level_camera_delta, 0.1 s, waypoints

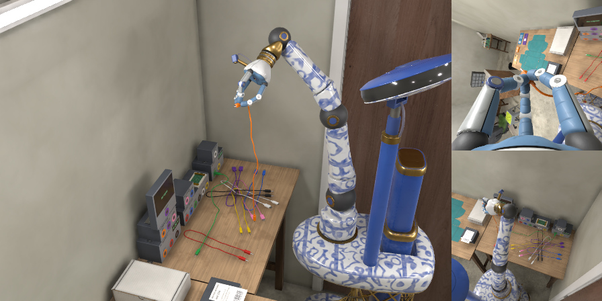R 18 675 1343, -54 58 -61, 38 81 44, 1, tips 0 -3 142, 11 3 146, -11 2 146. Base. Camera 2189, -2 54 84, 100 4 0

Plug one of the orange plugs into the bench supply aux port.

R498502453501491498501t500507496i480492487m520492487 B500500499
